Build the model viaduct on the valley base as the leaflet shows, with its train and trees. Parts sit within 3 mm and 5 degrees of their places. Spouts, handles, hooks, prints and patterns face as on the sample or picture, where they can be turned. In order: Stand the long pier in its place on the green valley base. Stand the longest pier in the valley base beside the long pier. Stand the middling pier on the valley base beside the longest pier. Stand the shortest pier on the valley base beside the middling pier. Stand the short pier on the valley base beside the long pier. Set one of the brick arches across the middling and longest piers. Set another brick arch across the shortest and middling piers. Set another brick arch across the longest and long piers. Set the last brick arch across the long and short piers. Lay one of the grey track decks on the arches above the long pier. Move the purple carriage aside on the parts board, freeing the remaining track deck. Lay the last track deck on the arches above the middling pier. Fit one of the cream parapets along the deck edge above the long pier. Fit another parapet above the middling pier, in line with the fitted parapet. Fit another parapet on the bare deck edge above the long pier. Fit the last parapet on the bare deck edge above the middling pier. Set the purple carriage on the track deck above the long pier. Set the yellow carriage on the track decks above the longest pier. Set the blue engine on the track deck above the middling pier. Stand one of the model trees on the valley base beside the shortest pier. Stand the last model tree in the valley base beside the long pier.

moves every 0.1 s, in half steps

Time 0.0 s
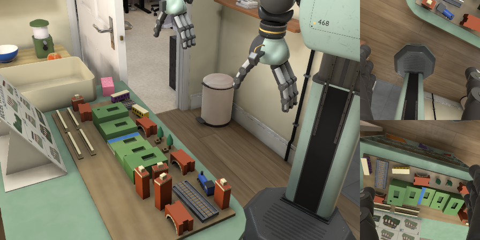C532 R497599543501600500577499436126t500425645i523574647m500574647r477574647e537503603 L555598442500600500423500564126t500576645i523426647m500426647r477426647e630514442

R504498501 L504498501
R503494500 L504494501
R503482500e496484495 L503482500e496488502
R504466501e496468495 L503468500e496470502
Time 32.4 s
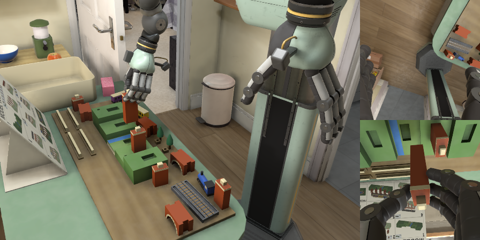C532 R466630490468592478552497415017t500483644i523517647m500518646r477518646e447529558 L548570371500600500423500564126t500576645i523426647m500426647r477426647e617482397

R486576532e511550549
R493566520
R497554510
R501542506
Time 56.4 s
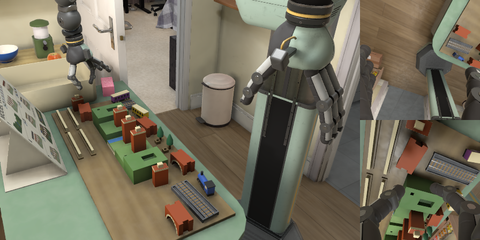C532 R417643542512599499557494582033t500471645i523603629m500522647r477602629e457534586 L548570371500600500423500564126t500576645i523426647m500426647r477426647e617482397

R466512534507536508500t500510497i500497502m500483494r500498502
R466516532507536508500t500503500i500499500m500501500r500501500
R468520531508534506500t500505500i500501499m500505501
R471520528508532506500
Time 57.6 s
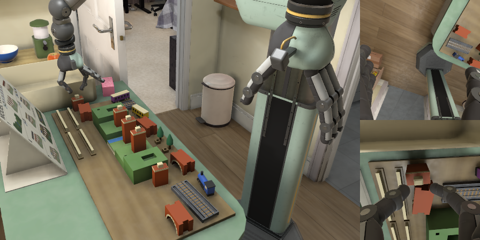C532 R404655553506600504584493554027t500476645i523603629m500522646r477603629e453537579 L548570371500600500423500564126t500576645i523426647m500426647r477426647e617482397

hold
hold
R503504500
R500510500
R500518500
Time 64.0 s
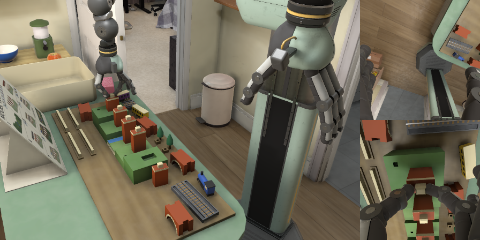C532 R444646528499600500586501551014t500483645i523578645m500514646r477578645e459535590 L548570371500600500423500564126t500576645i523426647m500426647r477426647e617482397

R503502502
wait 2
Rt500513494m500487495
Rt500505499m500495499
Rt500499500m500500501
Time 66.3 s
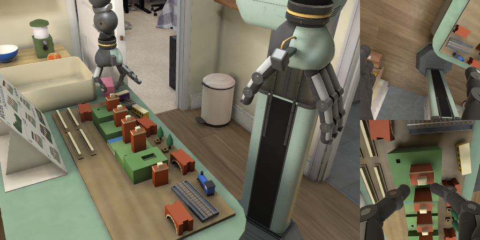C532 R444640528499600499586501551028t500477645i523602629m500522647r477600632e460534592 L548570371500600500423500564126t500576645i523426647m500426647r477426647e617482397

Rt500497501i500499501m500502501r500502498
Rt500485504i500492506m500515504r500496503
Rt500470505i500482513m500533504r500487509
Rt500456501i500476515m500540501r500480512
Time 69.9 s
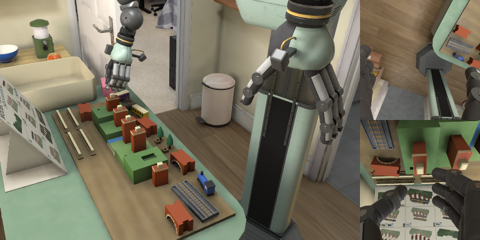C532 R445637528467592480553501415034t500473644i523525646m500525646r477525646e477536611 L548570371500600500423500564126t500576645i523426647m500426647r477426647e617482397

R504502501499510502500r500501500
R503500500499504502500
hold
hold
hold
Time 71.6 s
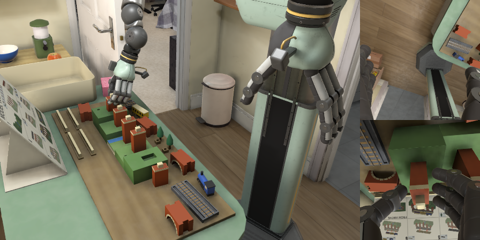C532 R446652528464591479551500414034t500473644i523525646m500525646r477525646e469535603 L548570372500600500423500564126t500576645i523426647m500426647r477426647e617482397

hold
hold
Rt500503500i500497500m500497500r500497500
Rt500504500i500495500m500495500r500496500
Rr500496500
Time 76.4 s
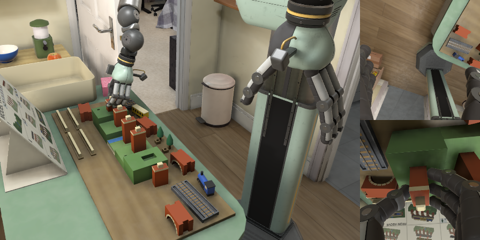C532 R445655528468592480551499414021t500480644i523519647m500519647r477519646e467536601 L548570371500600500423500564126t500576645i523426647m500426647r477426647e617482397

Rt500493500i500507500m500507500r500507500
Rt500493501r500506500
Rt500496501
R503496500
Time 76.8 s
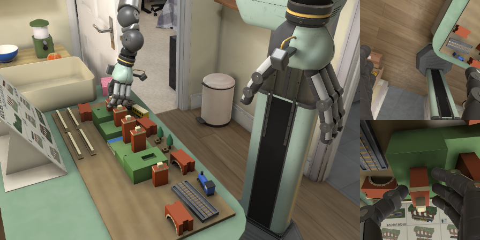C532 R445655528468592480551499414033t500474645i523525647m500525647r477525647e467536601 L548570372500600500423500564126t500576645i523426647m500426647r477426647e617482397

R503490500
R503480500
R504466501
R503456502
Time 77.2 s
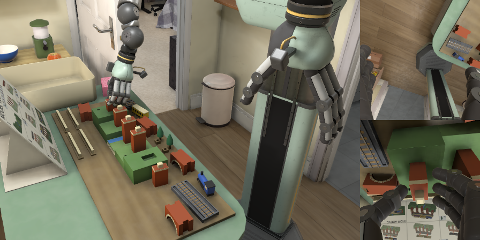C532 R445651528468592480551499414035t500473645i523526647m500526647r477525647e468535603 L548570371500600500423500564126t500576645i523426647m500426647r477426647e617482397

R502454501
R502458501
R503470500
R503482500
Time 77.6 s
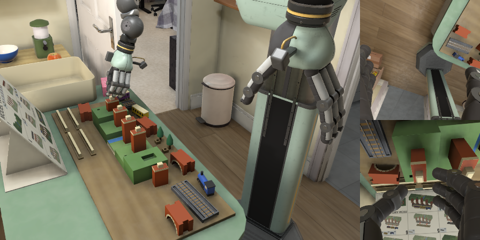C532 R445643528468592480551499414035t500473645i523526647m500526647r477525647e472533607 L548570372500600500423500564126t500576645i523426647m500426647r477426647e617482397

R503490500
hold
hold
hold
R506494495t500504500i500497500m500496500r500497500
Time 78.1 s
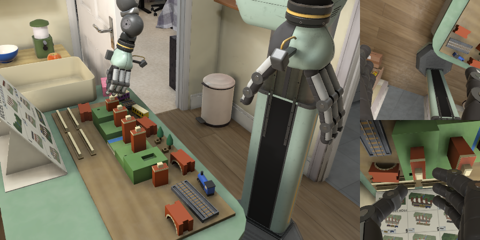C532 R445642528468592480551499414034t500473645i523526647m500526647r477525647e473533607 L548570372500600500423500564126t500576645i523426647m500426647r477426647e617482397

R511490486t500503500i500498500m500498500r500498500
R520490467502500497500t500512497i500494499m500494499r500494499
R533492447504502495500t500502500i500498500m500498500r500498500
R544492426506504492500t500505498i500497499m500497499r500497499
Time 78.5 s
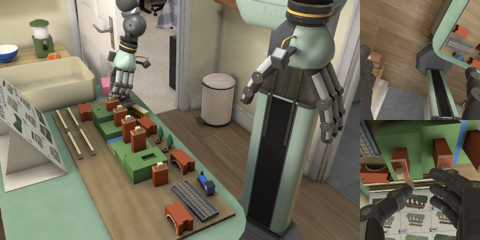C532 R450640519470594482550499413023t500480644i523521646m500521646r477521646e467534601 L548570372500600500423500564126t500576645i523426647m500426647r477426647e617482397

R551492410506504489500t500497501i500500501m500500501r500500501
R556494404507504488500
R560496402507504488500
R559496404507504488500e450512346
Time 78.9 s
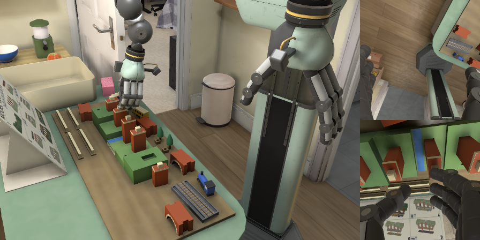C532 R462640498478597487548499412026t500478645i523522647m500521647r477521647e452539574 L547570371500600500423500564126t500576645i523426647m500426647r477426647e617482397

R557496405509506489500e464510346
R559494404509506489500e480510351
R563498402507504485500m500500499e495496355
R559502404507504485500e506492364
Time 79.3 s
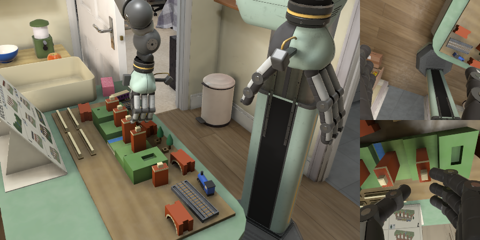C532 R474640478487599494544500410026t500478645i523522647m500521647r477521647e447540543 L548570371500600500423500564126t500576645i523426647m500426647r477426647e617482397

R557504403507504488500e514484367
R557510405507504488500e524486373
R554518410504504488500e531504393
R549526419504504488500
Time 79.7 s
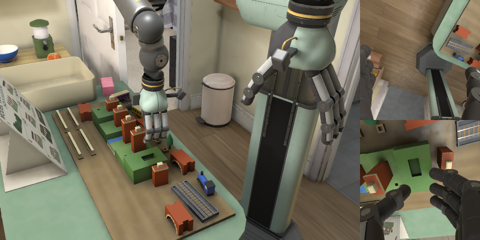C532 R486643457496600499541501409026t500478645i523522647m500521646r477521647e451538516 L548570371500600500423500564126t500576645i523426647m500426647r477426647e617482397

R542534432504502491500
R530536450502502494500
R520536467
R508528486498500499500
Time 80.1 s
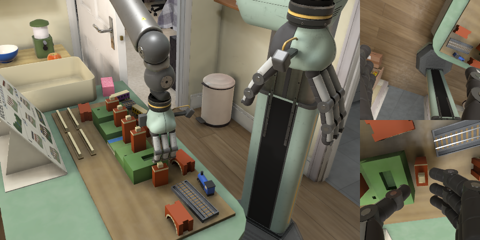C532 R492651447500600501540501409026t500478645i523522647m500521646r477521647e458544503 L548570371500600500423500564126t500576645i523426647m500426647r477426647e617482397

R504518498
R502508501
hold
hold
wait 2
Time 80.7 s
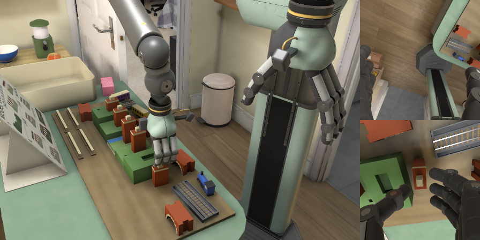C532 R492653447500600501540501409026t500478645i523522647m500521646r477521647e458546503 L548570371500600500423500564126t500576645i523426647m500426647r477426647e617482397

hold
R499498504
hold
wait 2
R500504503
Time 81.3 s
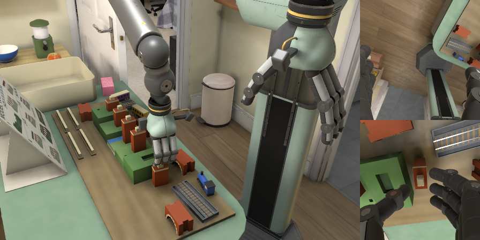C532 R492653447500600501540501409026t500478645i523522647m500521646r477521647e458546503 L548570371500600500423500564126t500576645i523426647m500426647r477426647e617482397

R500512503
R502522501
R500530500
R502534501
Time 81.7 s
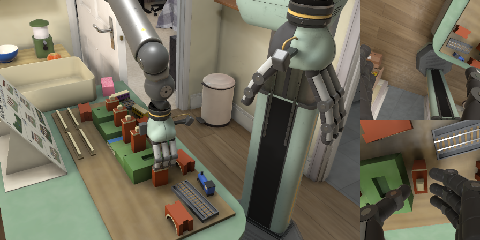C532 R492657447500600501540501409026t500478645i523522647m500521646r477521647e459549502 L548570371500600500423500564126t500576645i523426647m500426647r477426647e617482397

R500532503
R500522503
R500512503
hold
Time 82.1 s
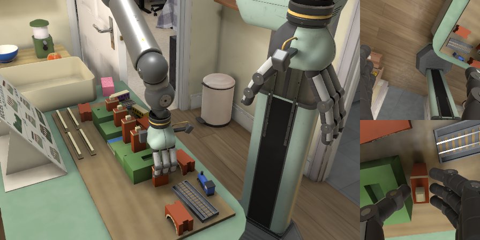C532 R492663447500600501540501409026t500478645i523522647m500521646r477521647e460552502 L548570371500600500423500564126t500576645i523426647m500426647r477426647e617482397

hold
hold
Rt500503500i500495499m500497500r500495499
Rt500504500i500494499m500496500r500494499
Rt500504500i500494499
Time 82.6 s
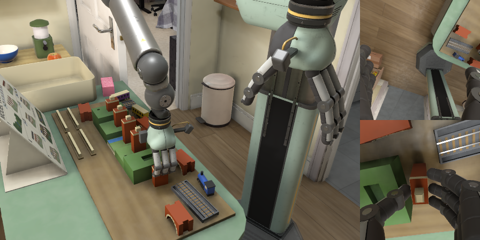C532 R492663447500600501540501409021t500480645i523518647m500519646r477518647e460552502 L548570371500600500423500564126t500576645i523426647m500426647r477426647e617482397

Rt500499500i500495500m500496500r500495500
Rt500499500i500501500m500496500r500501500
Ri500501500m500496500r500501500
Rt500501500i500499500m500501500r500499500
Rt500510497i500494499m500497499r500494499
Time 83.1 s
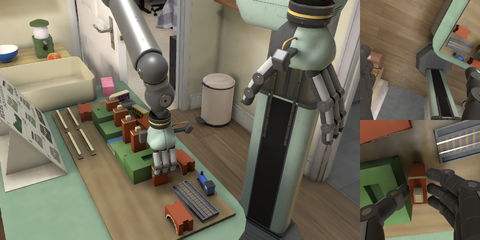C532 R492663447500600501540501409021t500478645i523517647m500517647r477517647e460552502 L548570371500600500423500564126t500576645i523426647m500426647r477426647e617482397

Rt500519493i500489497m500492497r500489497
Rt500524489i500487495m500488495r500487495
Rt500522490m500488495
Rt500522490i500487495m500487495r500487495
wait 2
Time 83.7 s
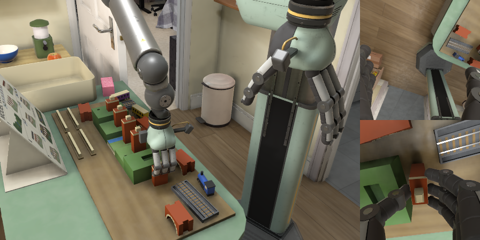C532 R492663447500600501540501409017t500481644i523515647m500516646r477515647e460552502 L548570371500600500423500564126t500576645i523426647m500426647r477426647e617482397

R502490501e500490493
R502480501
R500464503
R500450503
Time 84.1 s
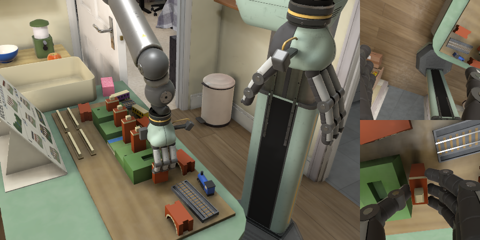C532 R492659447500600501540501409017t500481644i523515647m500516646r477515647e459549502 L548570371500600500423500564126t500576645i523426647m500426647r477426647e617482397

R500438503
R498436506
R490448520500496500500
R478464536498494499500
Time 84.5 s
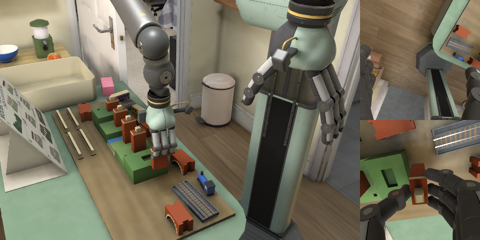C532 R491646449500600500542500409017t500481644i523515647m500516646r477515647e456543505 L548570371500600500423500564126t500576645i523426647m500426647r477426647e617482397

R468484551498488499500e474478551
R466496557497484500500e474488561
R471506551497488500500e481498551
R479512537498494499500
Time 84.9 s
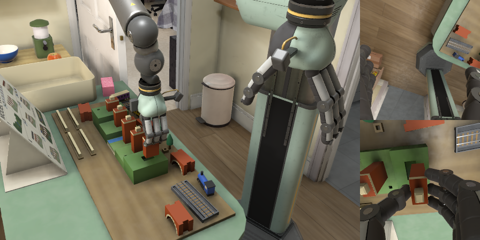C532 R484645459500600498549498413017t500481644i523515647m500516646r477515647e451540518 L548570371500600500423500564126t500576645i523426647m500426647r477426647e617482397

R488512519
R498510506500498500500
R502506501
hold
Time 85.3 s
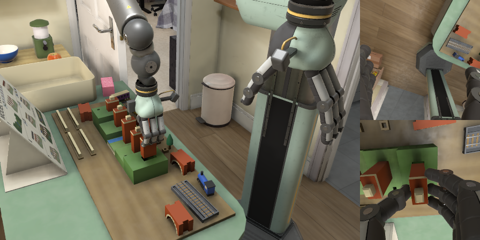C532 R483648462501600498551498414017t500481644i523515647m500516646r477515647e450541520 L548570371500600500423500564126t500576645i523426647m500426647r477426647e617482397

hold
hold
R502502501
R502504501
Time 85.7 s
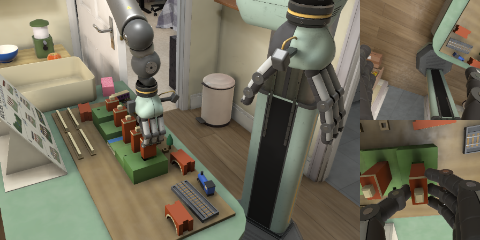C532 R483648462501600498551498414017t500481644i523515647m500516646r477515647e450541520 L548570371500600500423500564126t500576645i523426647m500426647r477426647e617482397

R502506501
R502506501
R500506503
R500506503
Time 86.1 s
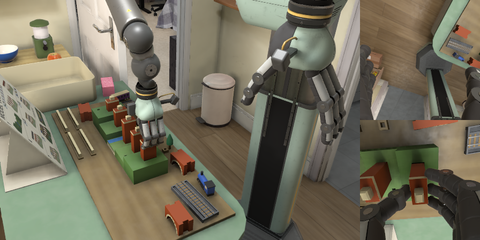C532 R482650462501600498551498414017t500481644i523515647m500516646r477515647e450542520 L548570371500600500423500564126t500576645i523426647m500426647r477426647e617482397

hold
R502502501
hold
hold
R502510501t500523490i500485494m500486495r500485494
